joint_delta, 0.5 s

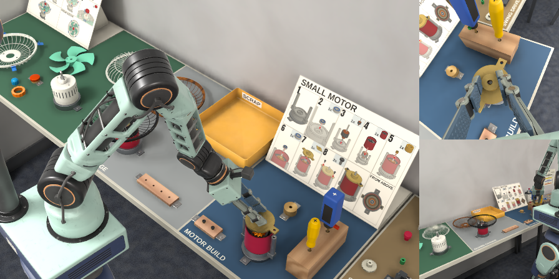R joints 51 31 32 141 -132 35 -35, 433 -220 160, 43 -41 -81, -69 -73 0, 30. Torso joints 440. Base. Camera -315 -905 1418, 46 55 -70, 76 -65 -1

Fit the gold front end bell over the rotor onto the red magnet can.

R503575493490434555536470 B500500500
